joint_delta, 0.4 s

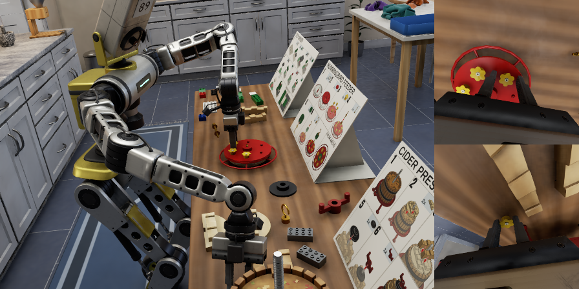R joints 86 54 -105 49 -104 75 -86, 512 -585 809, -2 -41 -91, 100 -5 0, 27. L joints 105 27 -117 113 -85 67 -92, 375 83 831, 0 1 -100, -11 99 1, 43. Torso joints 337. Base. Camera 688 -1250 1506, -24 86 -44, 97 22 -10

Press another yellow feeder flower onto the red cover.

R586543508648473596547473 L500501500501499500499498
